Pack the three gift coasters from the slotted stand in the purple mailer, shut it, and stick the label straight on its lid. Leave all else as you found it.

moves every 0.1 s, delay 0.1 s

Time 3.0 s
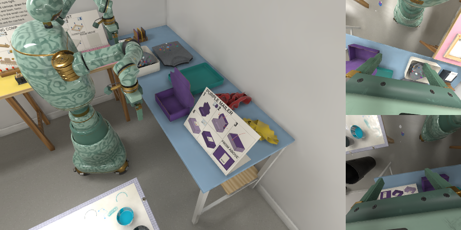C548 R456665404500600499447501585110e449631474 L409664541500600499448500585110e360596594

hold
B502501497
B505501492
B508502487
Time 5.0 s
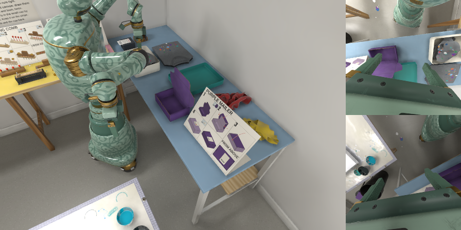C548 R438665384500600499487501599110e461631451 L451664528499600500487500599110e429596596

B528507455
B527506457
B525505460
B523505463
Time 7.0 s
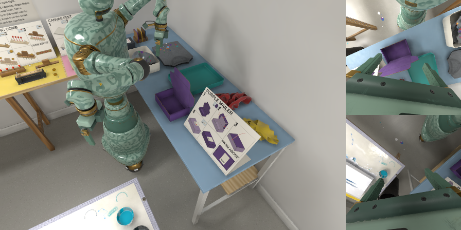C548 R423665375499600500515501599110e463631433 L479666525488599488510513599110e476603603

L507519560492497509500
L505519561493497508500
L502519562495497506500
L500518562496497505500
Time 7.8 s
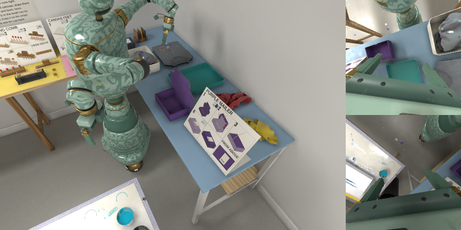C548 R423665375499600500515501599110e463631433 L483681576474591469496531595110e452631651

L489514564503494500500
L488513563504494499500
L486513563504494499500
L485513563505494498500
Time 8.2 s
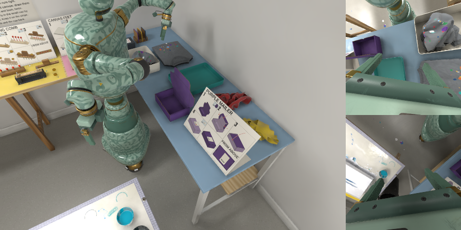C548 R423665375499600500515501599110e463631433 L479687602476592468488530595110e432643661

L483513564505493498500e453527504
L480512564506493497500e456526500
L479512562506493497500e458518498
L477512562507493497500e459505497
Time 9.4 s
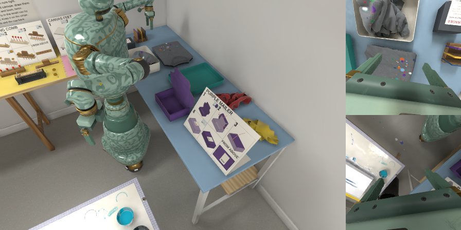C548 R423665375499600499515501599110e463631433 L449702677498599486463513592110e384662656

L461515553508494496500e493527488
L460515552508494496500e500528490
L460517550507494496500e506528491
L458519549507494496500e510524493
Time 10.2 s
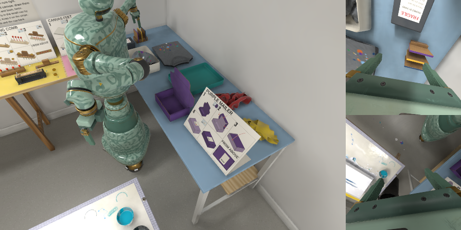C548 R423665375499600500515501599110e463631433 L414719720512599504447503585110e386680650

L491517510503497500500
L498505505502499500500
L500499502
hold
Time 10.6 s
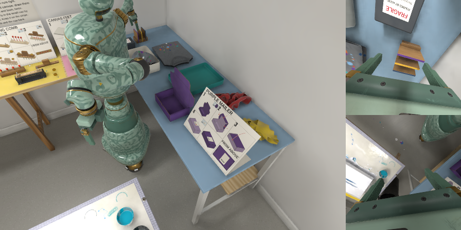C548 R423665375499600499515501599110e463631433 L410724724512599507445501583110e387681650

L500500503501500499500
L500504516504504494500
L499509529507507489500
L499517523506506491500
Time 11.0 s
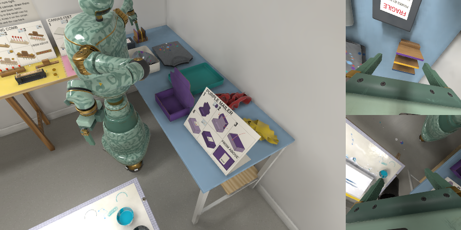C548 R423665375499600499515501599110e463631433 L410725727515598509446500584110e388680651

L500523510504502496500
L500527502
L500527500
L500521500
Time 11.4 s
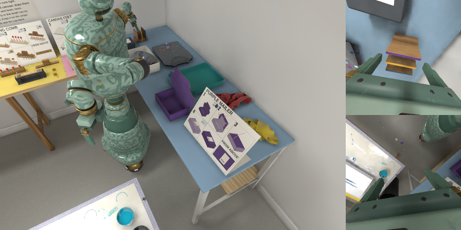C548 R423665375499600499515501599110e463631433 L410734733524596514451500587110e392679653

L500513500500500500497
L500505500
L500501500500500500497
hold
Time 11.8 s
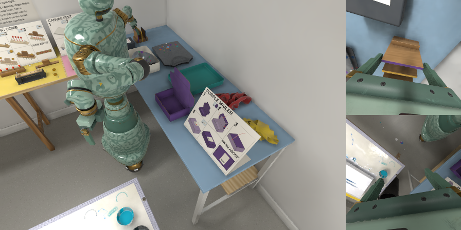C548 R423665375499600499515501599110e463631433 L410740733524596514451500587104e394680653

L500499500500500500497
hold
L500500500500500500497
hold
L500500500500500500497
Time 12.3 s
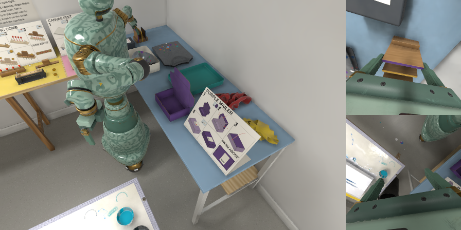C548 R423665375499600499515501599110e463631433 L410740733523596514451500587100e394680653

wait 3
L500494500
L500486500
L500475500
L499467500
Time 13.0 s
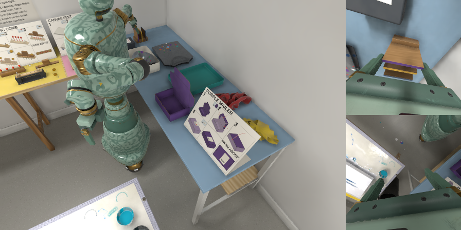C548 R423665375499600499515501599110e463631433 L410735733523596514451499587100e392679652

L500460500500502500500
L501455499501504500500
L504446498501506500500
L507439496500507499500
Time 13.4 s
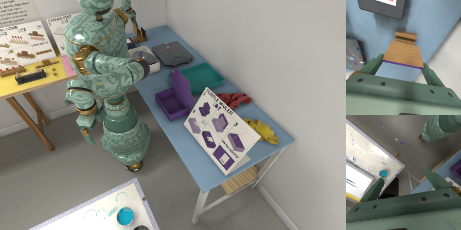C548 R423665375499600499515501599110e463631433 L410720732524596514454499589100e390677653

L513435493499508498500e502478509
L518436490498508497500
L523439486498508497500
L527441482497509497500
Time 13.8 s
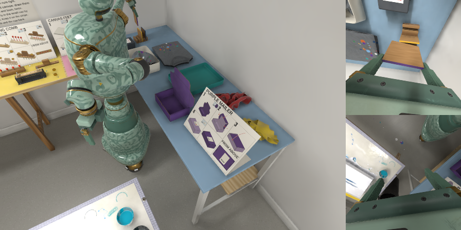C548 R423665375499600499515501599110e463631433 L418691728529595509465502594100e389666657

L531444477497510495500e493468506
L535448473497510494500e488464504
Re500499500 L538454467497511494500e488467501
L540458463497512494500e493472501
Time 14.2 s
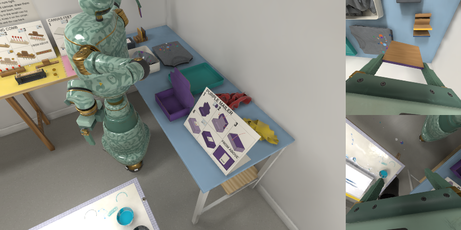C548 R423665375499600499515501599110e463631433 L430672719535594502477507597100e386656658

L541463459497514494500e499481501
L540466456498515494500e502486502
L539470452500516494500
L538473450501516494500
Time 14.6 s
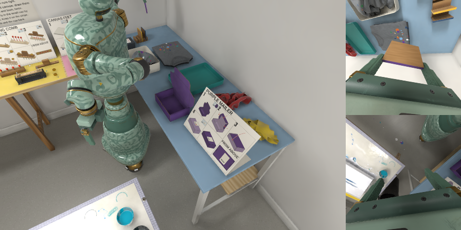C548 R423665375499600499515501599110e463631433 L446658701541591492497511599100e384647658

L536475447502517494500
L535477446503518494500e508497503
L533479445504519494500e512501504
L532481444505520494500e516500505
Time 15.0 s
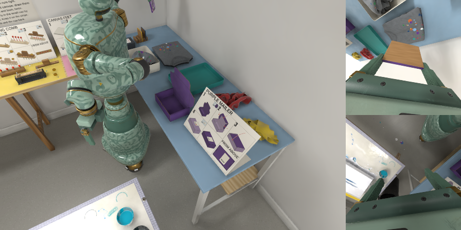C548 R423665375499600499515501599110e463631433 L461648680545588485521505598100e385645659

L530482442507520495500e520499506
L528483441508520495500e523497506
L527483440508521494500e527496506
L526485440508521494500e532495506
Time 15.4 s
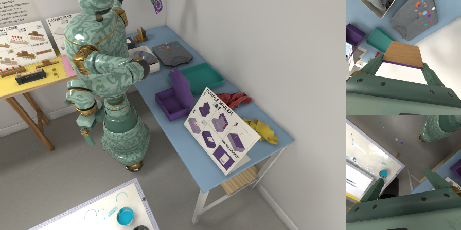C548 R423665375499600499515501599110e463631433 L473641656546587482548493588100e393644661

L526485440509521494500e538495506
L524485440510521495500e545492504
L523486439511522495500e551491501
L523488438511522495500e558490496
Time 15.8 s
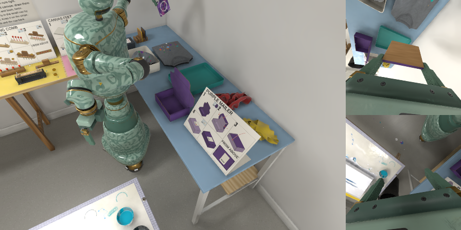C548 R422665375499600499515501599110e463631433 L484635628547586480573476564100e414641663

L522488438511521495500e562489491
L520488438511521495500e565487484
L518487438511521495500e563483478
L517488438512521495500e558477472
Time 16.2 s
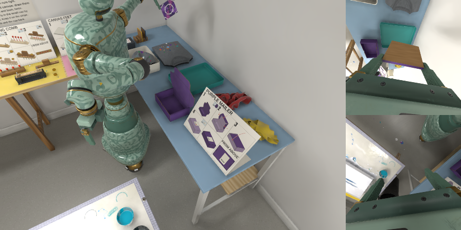C548 R423665375499600499515501599110e463631433 L491631605546586480585464538100e434637660

L517489438513521495500e549471469
L515489437513521496500e543468466
L514489437513521496500e540467460
L512489438513521497500e536467455
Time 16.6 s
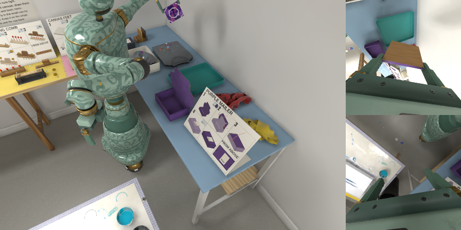C548 R423665375499600499515501599110e463631433 L498627579545587483589455504100e456625646

L511490438514521497500e532468450
L510489437514520497500e529470445
L507490437515520498500e522469442
L505490437515519499500
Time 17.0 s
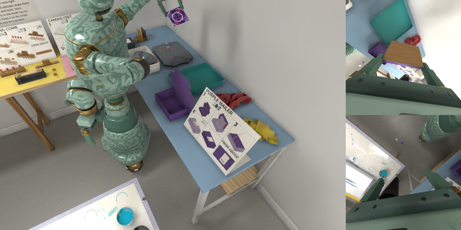C548 R423665375499600499515501599110e463631433 L502623553544589488583455469100e470612626

L502493437516519500500e510473436
L499499437517518500500e506478433
L496509440517517501500e504487434
L493520443516515502500e501493438
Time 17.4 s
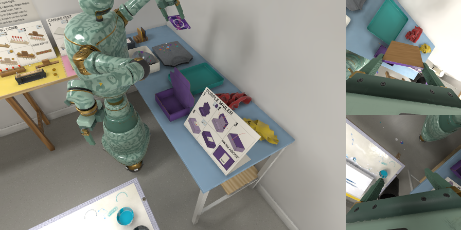C548 R423665375499600499515501599110e463631433 L502622527542591499571467438100e474600598

L492535452514513503500e503504447
L492546462512511503500
L493555472510508503500
L494559479508506503500
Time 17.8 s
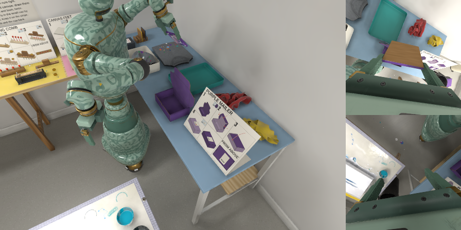C548 R423665375499600499515501599110e463631433 L498638508539592511559484421100e476601575

L495563485506505503500
L495564488504504503500e516542485
L496565491503504502500e515545487
L497565494503503502500e512545488
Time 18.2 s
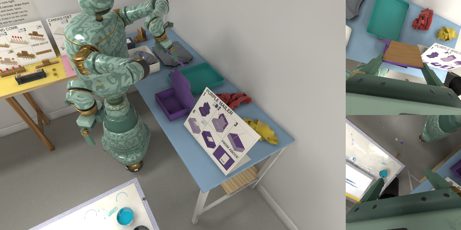C548 R423665375499600499515501599110e463631433 L496664501536592516554493416100e481615566

L497564496503503501500e509545491
L498564497503502501500e507548493
L498564497502502501500
L498562498501502501500
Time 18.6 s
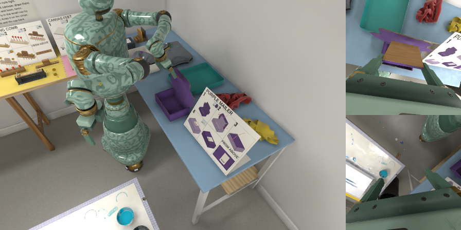C548 R423665375499600499515501599110e463630433 L495691499535592519551498414100e485634562

L499539499
L500514501
L500500502500500500500
hold
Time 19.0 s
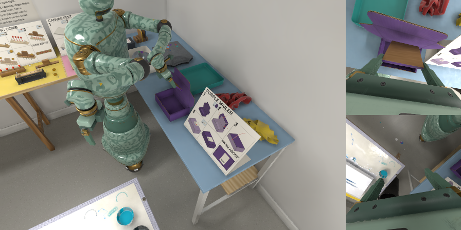C548 R423665375499600499515501599110e463631433 L494705499535592518549499413100e486647560

L500503500
L500526500501501500500
L500548500
L499552500501502500500
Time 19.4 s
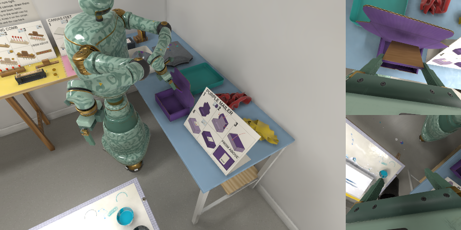C548 R423665375499600499515501599110e463631433 L494712499535592519549500413100e485650560

L499540500e493533499
L499522500
hold
hold
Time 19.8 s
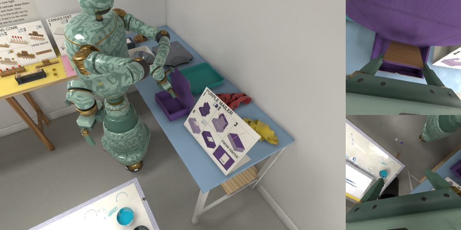C548 R423665375499600499515501599110e463630433 L494726498535592519547500412100e483663560

hold
L504513505
L507528510
L505537509
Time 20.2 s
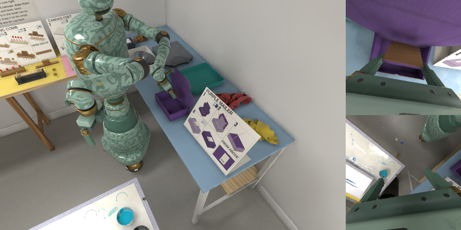C548 R423665375499600499515501599110e463631433 L495730500535592519547500412100e483664560

L502537504
L499531500
L498524499
L496517499
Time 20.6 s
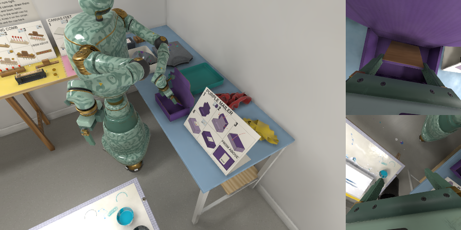C548 R423665375499600499515501599110e463631433 L496744501535592519547500412100e480674561

L494514498
L492512496499500502500
L490513495498500505500
L490516495496500507500
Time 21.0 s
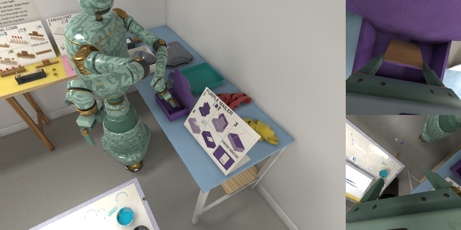C548 R423665375499600499515501599110e463631433 L493750499534592518547500412100e477678560

L491518496496500508500
L492520497496500509500
L493519498496500509500
L495517499496500508500
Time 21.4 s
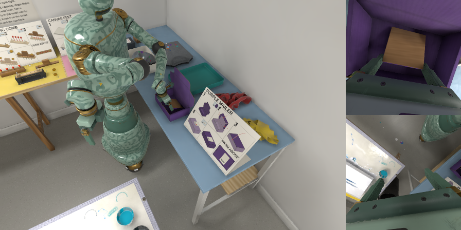C548 R423665375499600499515501599110e463631433 L490757498524596513547500412100e475682560

L497514499496500507500
L498509500497499506500
L498505500498499505500
L499502500
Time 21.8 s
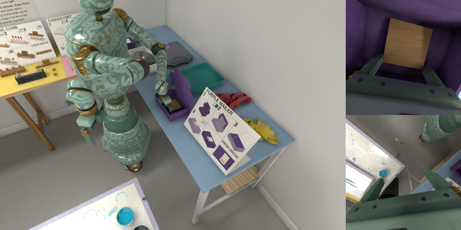C548 R423665375499600499515501599110e463631433 L489762497516598508547500412100e474685562

hold
hold
L500500501500500500510
hold
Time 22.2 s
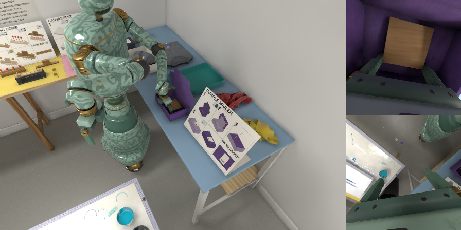C548 R423665375499600499515501599110e463631433 L489763497514599508547500412100e474685562

hold
hold
L499498500
L499489500
L500477500
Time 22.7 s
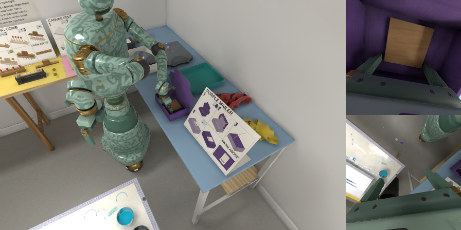C548 R423665375499600499515501599110e463631433 L489761497514599508547500412110e474685563

L501464501
L502454502500499501500
L499452505500495502500
L494454510501490503500
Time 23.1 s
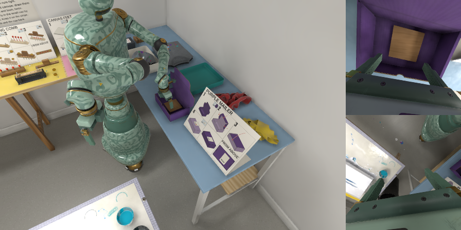C548 R423665375499600499515501599110e463631433 L489744498513599507550500413110e480676566

L485455524502484508500
L476456537504480513500
L471463549506478516500
L469471555508478518500
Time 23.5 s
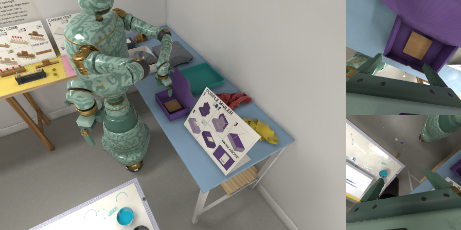C548 R423665375499600500515501599110e463631433 L482728509499599512567510426110e485667573

L469477559510478519500
L470480561511478519500
L472483563511478517500
L475485564512479516500
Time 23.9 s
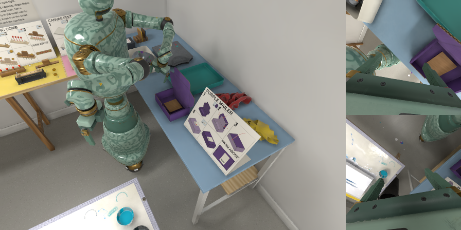C548 R423665375499600500515501599110e463630433 L469718537467592520581538456110e488655598

L479487565512479514500
L483488564512478512500
L488489564512478508500
L493489565512477506500
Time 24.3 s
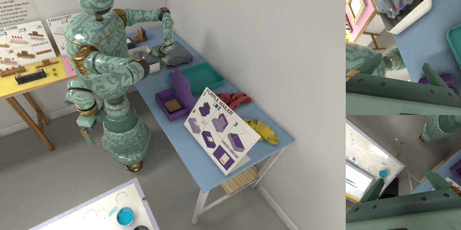C548 R423665375499600500515501599110e463630433 L463714560449583521582555485110e483650615

L499489565511476503500
L504490564510476499500
L508492563509476496500
L510492562508475494500
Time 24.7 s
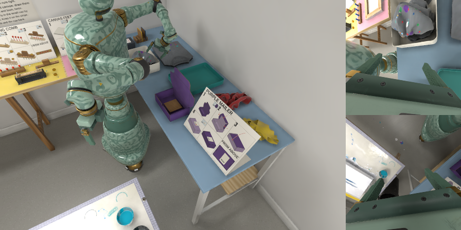C548 R423665375499600500515501599110e463630433 L464710586442580514581555521110e468644639

L512494563508474492500
L512495563508474490500
L511496564508474489500
L509497564507474488500
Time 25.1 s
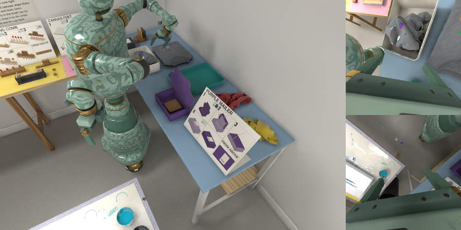C548 R423665375499600500515501599110e463630433 L470707615451587500571539558110e440643658

L505499565507474487500
L501501566507474486500
L496503566507475486500
L491504565507476486500e446516502
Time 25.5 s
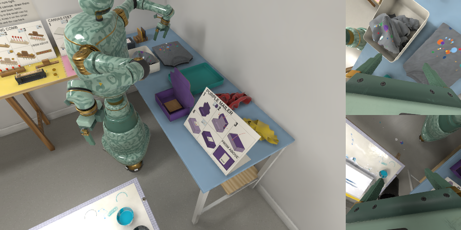C548 R423665375499600499515501599110e463630433 L472707639468594494553524581110e423647662

L485504564507478487500e449519498
L480505563507479487500e452521494
L476507562507480487500e453523490
L472508561507481487500e458525487
